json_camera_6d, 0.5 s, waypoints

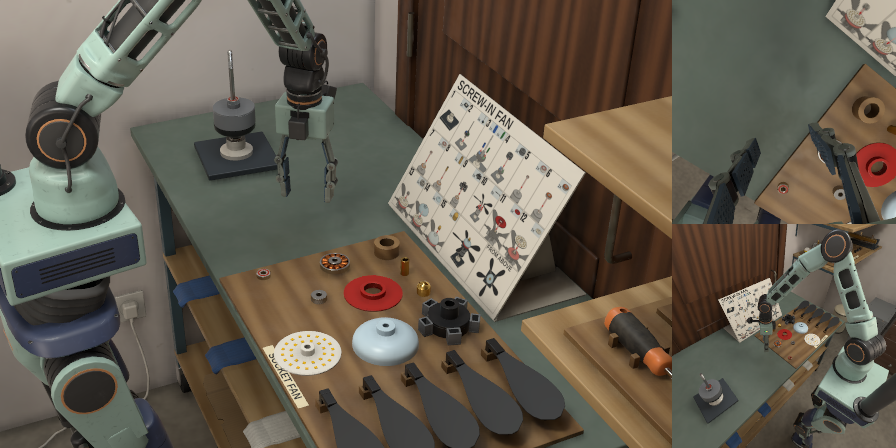R -54 -69 1946, 1 84 55, 96 14 -23, 72. Base. Camera 1122, -1 -84 -54
{"arm": {"position": [-0.054, -0.069, 1.946], "rotation": [0.266, -0.528, 0.806, 0.964, 0.137, -0.228], "gripper": 0.072}, "base": [0.000, 0.000, 0.000]}

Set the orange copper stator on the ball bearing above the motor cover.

{"arm": {"position": [-0.003, 0.018, 1.881], "rotation": [0.405, -0.498, 0.767, 0.914, 0.213, -0.344], "gripper": 0.072}, "base": [0.000, 0.000, 0.000]}
